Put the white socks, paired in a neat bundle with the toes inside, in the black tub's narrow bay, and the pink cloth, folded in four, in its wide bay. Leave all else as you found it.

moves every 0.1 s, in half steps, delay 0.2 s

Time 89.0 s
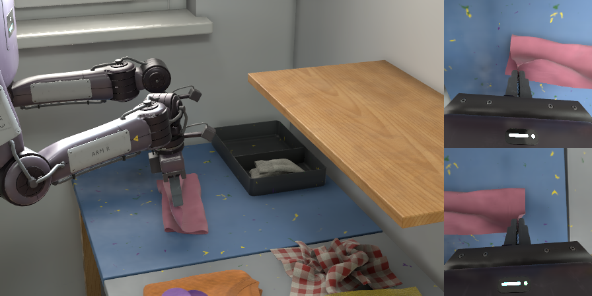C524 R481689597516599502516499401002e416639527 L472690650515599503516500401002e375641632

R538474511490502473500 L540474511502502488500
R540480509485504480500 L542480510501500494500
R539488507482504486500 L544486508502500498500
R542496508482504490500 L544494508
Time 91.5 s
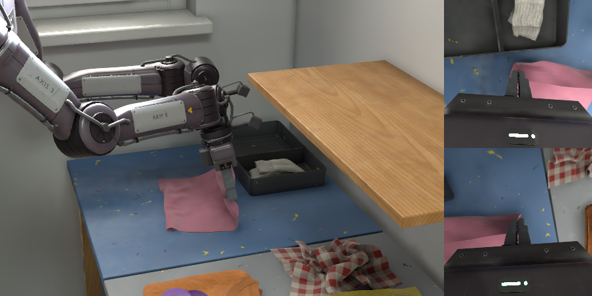C524 R509690602525595482510479403002e442624541 L502690655519598504513501401002e402638637

R439494495486502490500 L437494495499500506500
R439498495494500497500 L439500495499500508500
R441506494505500507500 L443506494499502508500
R444512492512500512500 L444510492499500506500
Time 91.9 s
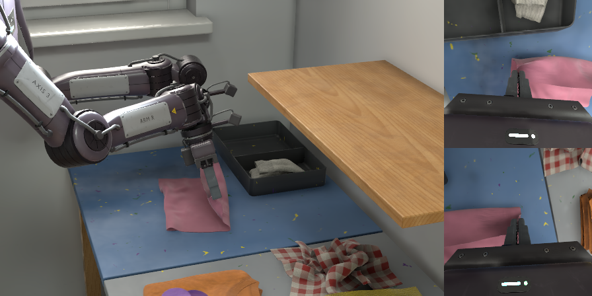C524 R499689602530592475508471405002e439627539 L492689655515599503513501401002e394640635

R444516490514500514500 L444514490499500506500
R456514490512500512500 L456512492499500506500
R479506495 L477506497
hold
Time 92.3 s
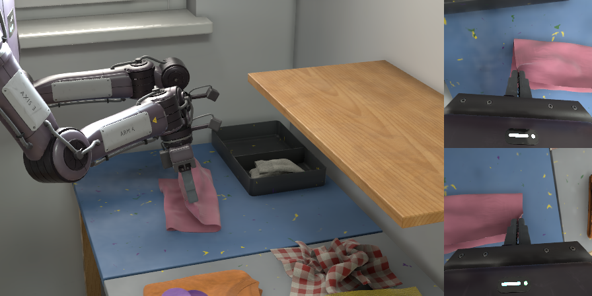C524 R486692601523596481510478403002e430633534 L479692654510599502513501401002e385641634

hold
hold
hold
hold
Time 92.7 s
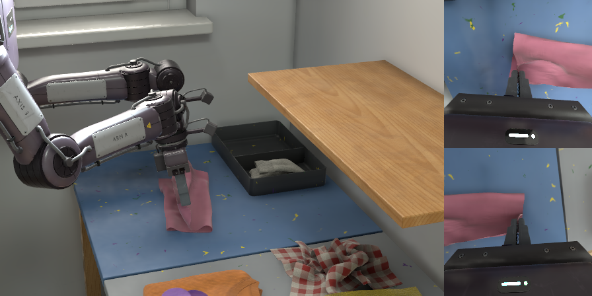C524 R484693600520597483511481402002e427634533 L477693654508600502513500401002e384641633

hold
hold
R504470497508496487500 L500476498504498487500
R508438499516494471500 L499452496507498475500
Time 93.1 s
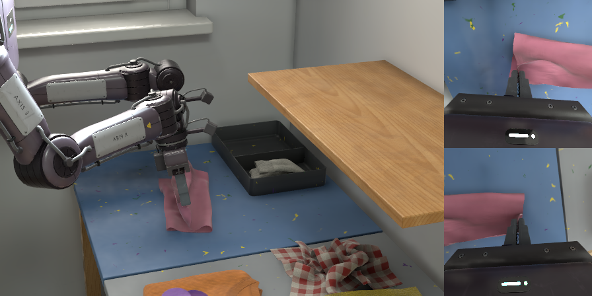C524 R484692600520597483511481402002e427634533 L477693654508600502513500401002e383641633

R506428499518492467500 L495442495505498475500
R508428499518492467500 L495444495501496482500
R514430502518492467500 L500448498502496486500
R519434503518492467500 L504448499502496488500
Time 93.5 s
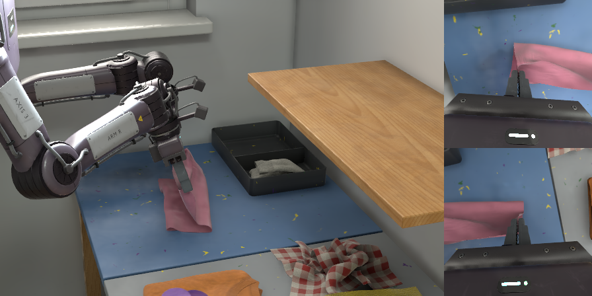C524 R485682601537593493512488402002e429635523 L477685654522597505514501401002e376641632

R523436505515492466500 L506448499502496488500
R525438505513492466500 L508448499502496488500
R533444505512494470500 L514452500502496486500
R544452508509496477500 L525458503500496488500
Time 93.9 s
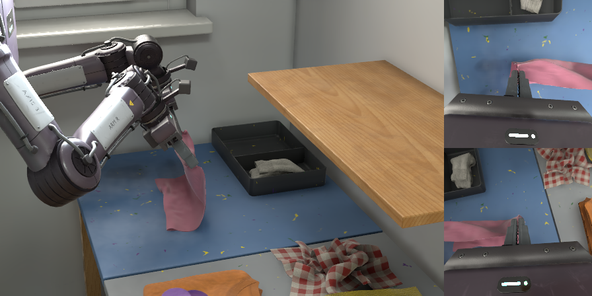C524 R489667601560580507516496401002e441626509 L477673653532595507518501402002e373641631

R552472513500496488500 L535478505499496494500
R559496514492498497500 L543500506498496500500
R557516514486502500500e510500543 L544518508497498505500
R552530513484504500500e513494553 L538528509497498506500
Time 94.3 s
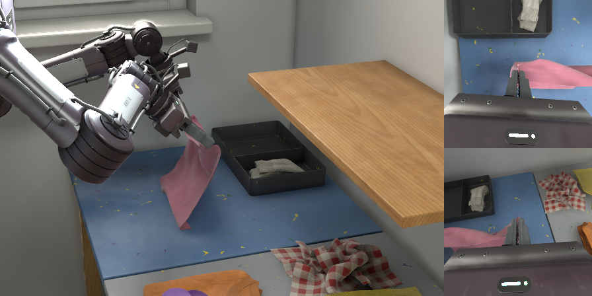C524 R499657603572568513520498402002e454615506 L483665654539592508521500402002e377641632

R546540512480504503500 L531534506497496510500
R540548509479504507500 L527538506498496512500
R536552509479504511500 L525540507496496513500
R531554508480504517500 L523542505495496511500
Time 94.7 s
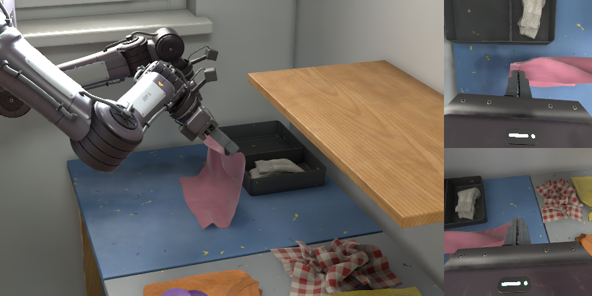C524 R511664606572570503518486403002e456615517 L492671656533594507523499403002e387641634

R529556506489502524500 L523542505495496511500
R527558506496498531500 L521542505496496513500
R527560506501498534500 L521544505496496517500
R517556504502498532500 L517540504497496519500
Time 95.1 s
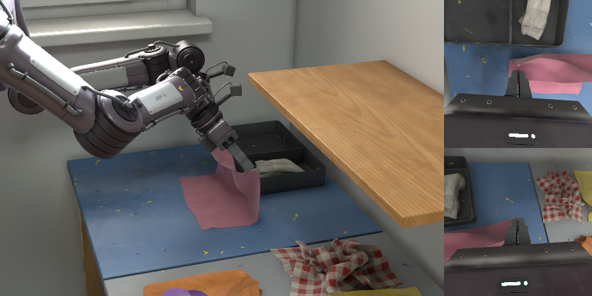C524 R519676608562578491518475405002e454616531 L498681657524597505526498403002e397640636

R487534494501498520500 L496522499498498512500
R457508484499500506500 L470504490499500506500
R442496478498502500500e488524471 L455496484
R440496476498504502500 L455496484500502502500
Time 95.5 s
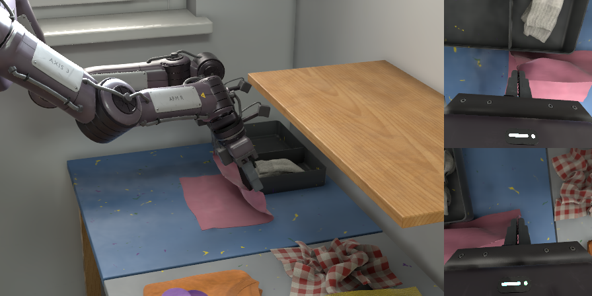C524 R522688609543590492524480405002e452615541 L501689658512599502529499404002e405637637

R445502480503502508500 L460502485
R447508481510500511500 L464506489499502504500
R447510481517500518500 L464508487
R447512479523498523500 L462508485500502502500
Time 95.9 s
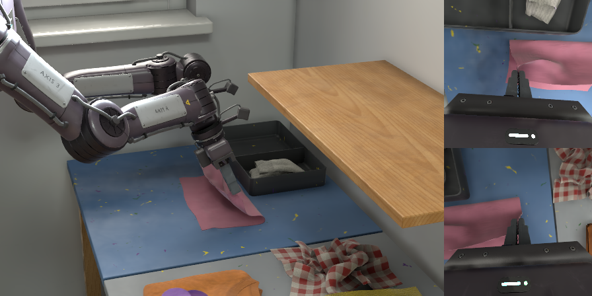C524 R510688605540591492524481405002e447622534 L492689655510599502527499404002e397639636

R447514479525498523500 L460510485500502502500
R449516481523498521500 L464512489499502504500
R468510490514498514500 L479508493
L494502497
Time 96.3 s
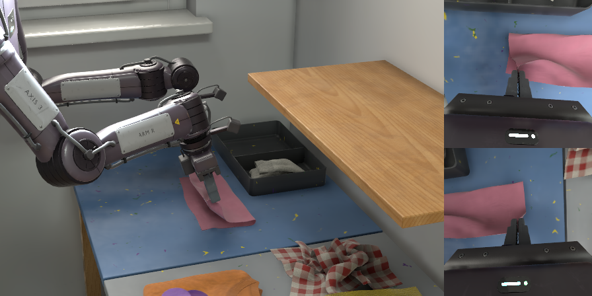C524 R498691601526596508526501403002e437631526 L484692653508600502526500403002e390641635

hold
hold
hold
hold
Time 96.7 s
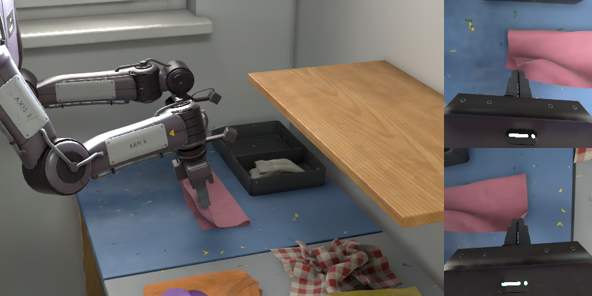C524 R494693601520597514527508404002e433633525 L481693652506600501525499403002e388641634

R495496497 L496496499
R495496497 L496496499
L496498499
hold
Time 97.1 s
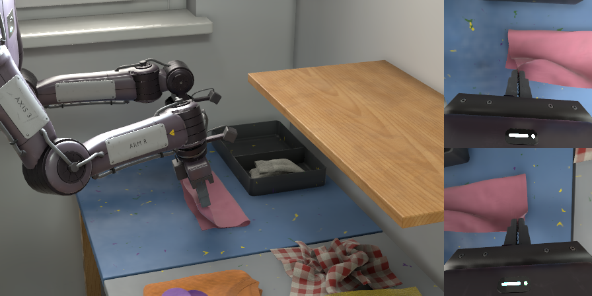C524 R494692600520597514527508404002e433633525 L481693652507600501525499403002e388641634

hold
R508488503499502496500 L510486503504500483500
R519478507499502492500 L521474507508500469500
R521472509497502490500 L523470509506500473500
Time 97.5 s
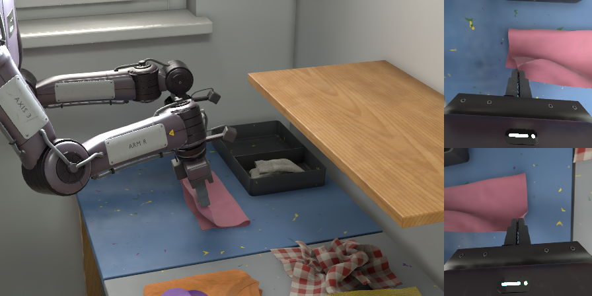C524 R494692600520597514526508404002e433633525 L481692652508600501525499403002e388641634

R521474509497502490500 L523472509504500483500
R523476509499502490500 L528476510503500492500
R525478509499502490500 L530478510503502495500
R527480508497502490500 L530480510503502495500
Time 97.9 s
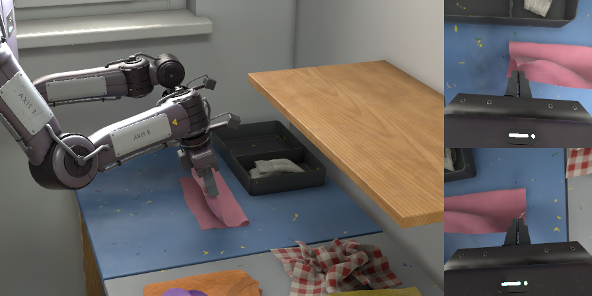C524 R499686603527595511525504403002e436631526 L487686654525597505525498403002e384641633

R527482508497502490500 L530484510501500496500
R527486508499502490500 L532488510
R529492508499502490500 L531494508
R531496508497502490500e533474507 L531500508500502500500
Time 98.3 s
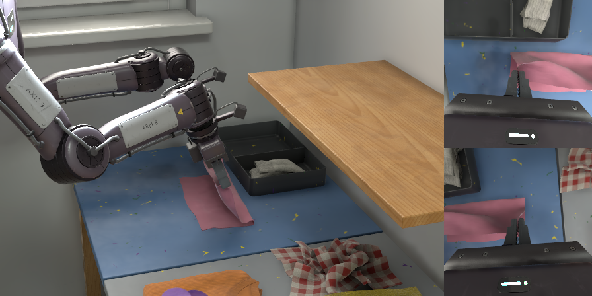C524 R506683605534593509524500403002e440628527 L494683657528596506524499403002e389641635

R531500508497502490500 L534504509500502502500
R529506508499502490500 L534506509501500506500
R527510508499500490500 L531508508499500508500
R527510506499500490500 L529512508501502504500
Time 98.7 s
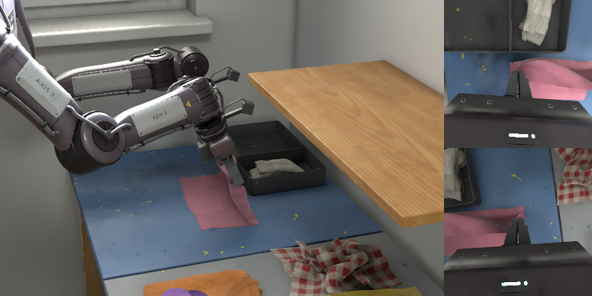C524 R513683607541591506522496403002e446624528 L502684659527596506523500403002e397639636

R527512506499502490500 L529514508502502498500
R525514507499502490500 L529514508501500494500
R519514505499502490500 L523512505501500494500
R487510496 L485508496503500492500
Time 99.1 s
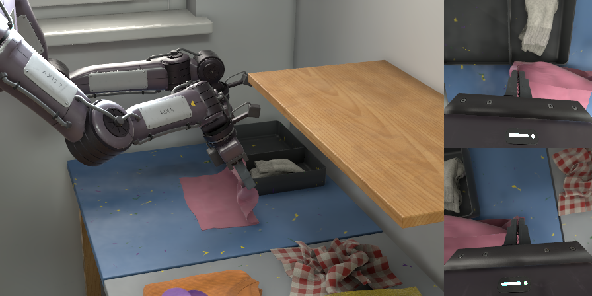C524 R520686609548588504521493402002e450620530 L509687661525597506523500403002e406637638

R452506489504498499500 L446502487505500489500
R435506483506496501500 L427502482502498488500
R433508483504496501500 L427506482502498488500
R439516484504498501500 L433516483502498488500
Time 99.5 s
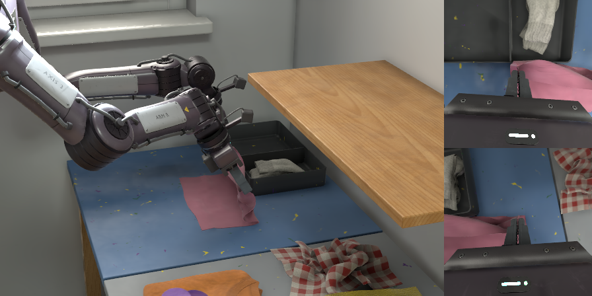C524 R515689608550586505521493402002e450621528 L504689660532595508523501403002e400639637

R448520487504498501500 L441522484503498490500
R469514492 L464514491
hold
R498500498 L500498500500500500500
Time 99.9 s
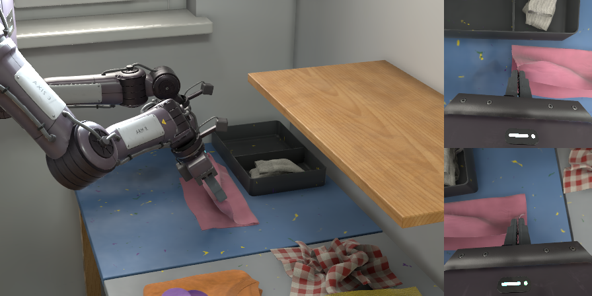C524 R503692605550586509523497403002e445625519 L490692657539591510524500403002e381641632

hold
L498498498
hold
hold
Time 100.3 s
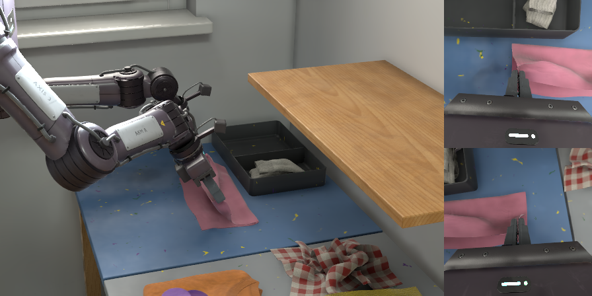C524 R503692605549587509523497403002e444625519 L490692657539591510524500403002e379641632

hold
R485512494502500502500e501498494 L483510494499500504500
R472522490 L466522491497500508500
R468528488503498504500 L462530491497500510500
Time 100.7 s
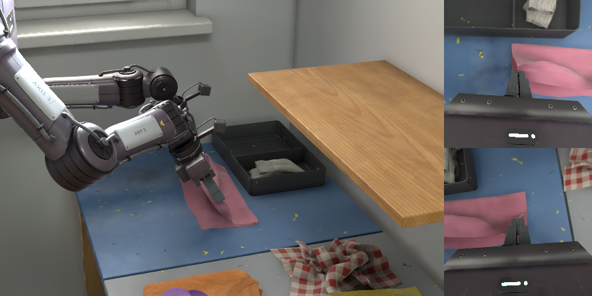C524 R502692605549587509523497403002e444625519 L489693657539592510524500403002e379641632

R471532492503498504500 L469532492498500512500
R481536493503500504500 L475538493498500512500
R485538494503500504516 L483538494497500510516
R492522497 L492522497497500506500
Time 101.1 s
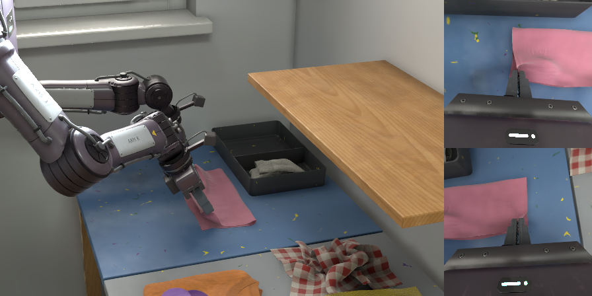C524 R496699603547588511524499403002e443626516 L482700656531595508524500403002e377641631

R495504497500500500534 L496504501498500502534
R499494492 L497496505
R502490486 L493490511
R505470479 L492470517
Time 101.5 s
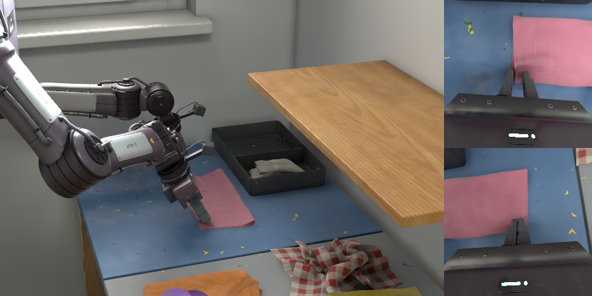C524 R495703603546588511524500403002e442627516 L481704656527596506524500403025e378641631

R504452471 L497452521500500502500
R497448448496504501500 L518454514498500512500
R490454429492510501500e478506457 L541464506495500523500
R489456421490514501500e472508458 L557478500492500527500
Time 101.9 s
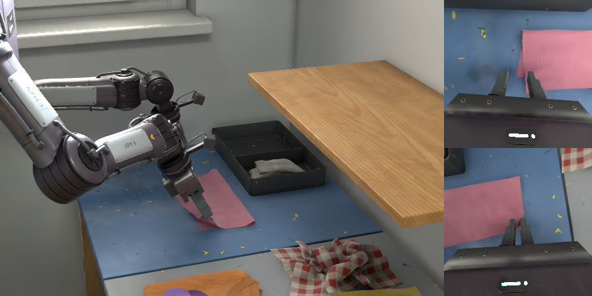C524 R495696597546588511523500403016e441627511 L480697660525597506524500403036e378641631

R489456419490514501500 L556490498494500527503
R487456419490512499500 L532494498496500517500
R485456419490512499500 L506496499
R482456418490514499500
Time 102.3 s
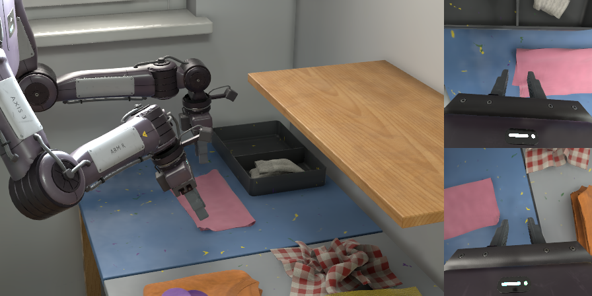C524 R493685578546589499514492401036e431630499 L493694660505600501524500403036e401638638

R483460426490514499500
R492476455492508499500 L500498500500500500500
R498494484
hold
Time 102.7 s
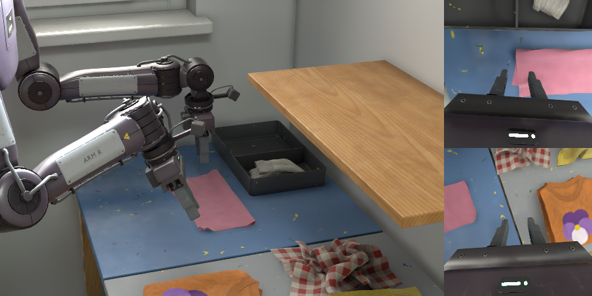C524 R490677564545589490506486401036e421633495 L492693659505600501524500403039e401638637

L498500500
hold
hold
hold
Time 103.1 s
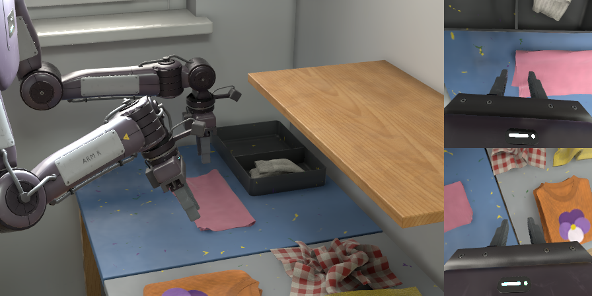C524 R490677563545588489505485401036e420633495 L492693660505600501524500403039e401638638

hold
R500500502 L500500500
hold
hold
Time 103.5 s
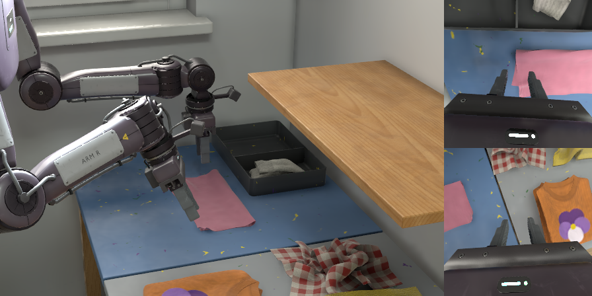C524 R490677563545588489505485401036e420633495 L492693660505600501524500403039e401638637

L498498500
R498498500
L494500497
L468504486500494498500
L440508474499488496500
L429516468499486496500
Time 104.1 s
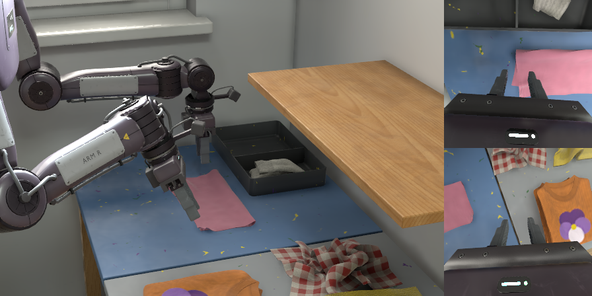C524 R490678563545588489505485401036e420633495 L491694659505600501525500403039e401638637

L431524467499486496500
L437538470497488496500
L448546477497488496500
L470546488500492498500
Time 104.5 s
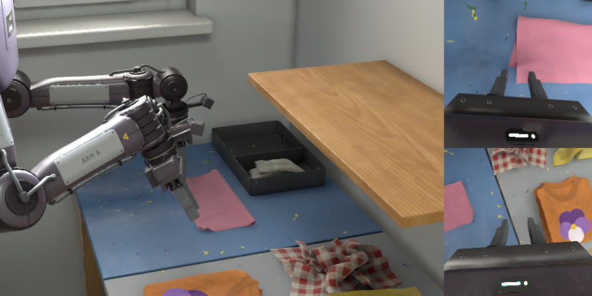C524 R490677563545588489505485401036e420633495 L476698653508600501535498406039e385641633

L491538495500498500487
L501520494
L503508490500500500474
L504508487
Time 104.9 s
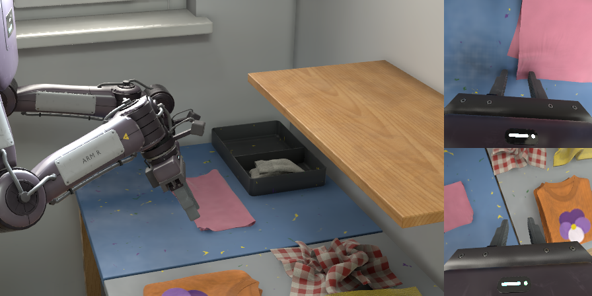C524 R490677563545588489505485401036e420633496 L471707650509600501539497408039e378641630

L506508483500502500462
L502508488500500500500
L499508492
hold
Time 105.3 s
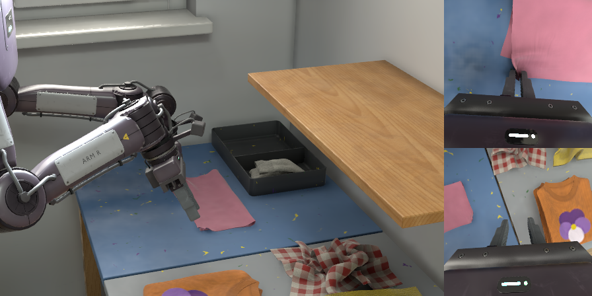C524 R490678563545588489505485401036e420633496 L473707648510600501539497408004e379641630

L497508496
hold
hold
L499500506
L501492518500502500500
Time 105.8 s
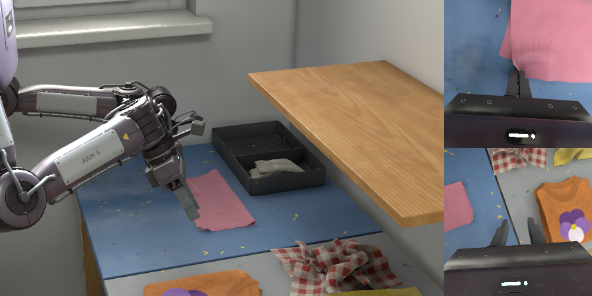C524 R490677563545588489505485401036e420633496 L473707647510600501539497408002e379641630

L512490525500508500500
L524492525500512500500
L529496520502514498500
L531498518502516498500
